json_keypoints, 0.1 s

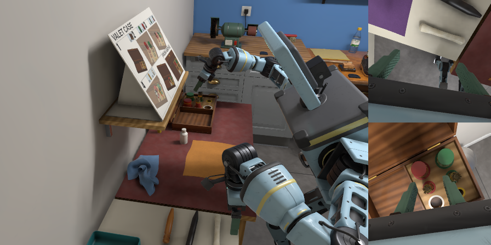R 533 -550 141, 42 -17 -89, -34 -94 2, 50. L 417 322 130, -1 1 -100, 0 -100 -1, 110. Base. Camera 536 939 818, 4 -85 -52, -100 -6 2
{"right": {"points": [482.9, -529.7, 248.1, 545.1, -516.5, 140.4, 521.1, -582.7, 141.5]}, "left": {"points": [417.7, 320.7, 250.0, 416.9, 256.7, 129.4, 416.9, 386.7, 130.5]}, "base": [0.0, 0.0, 0.000]}

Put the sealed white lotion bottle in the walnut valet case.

{"right": {"points": [492.8, -480.7, 249.5, 551.6, -464.3, 140.4, 530.1, -531.3, 141.4]}, "left": {"points": [417.7, 320.7, 250.0, 416.9, 256.6, 129.5, 416.9, 386.6, 130.5]}, "base": [0.0, -0.2, 0.000]}
